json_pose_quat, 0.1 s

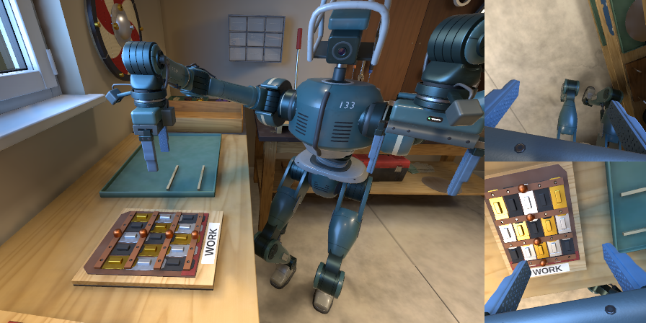R 570 -238 207, 0 0 -100, -80 -60 0, 90. L 415 243 251, 0 0 -100, 0 -100 0, 110. Base. Camera 874 202 455, -74 -50 -46, -57 82 2
{"right": {"position": [0.570, -0.238, 0.207], "rotation": [0.001, 0.893, -0.450, -0.001], "gripper": 0.090}, "left": {"position": [0.415, 0.243, 0.251], "rotation": [0.000, 1.000, 0.000, 0.000], "gripper": 0.110}, "base": [0.000, 0.000, 0.000]}

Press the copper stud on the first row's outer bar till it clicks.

{"right": {"position": [0.569, -0.252, 0.215], "rotation": [0.003, 0.893, -0.450, -0.002]}, "left": {"position": [0.415, 0.243, 0.250]}}
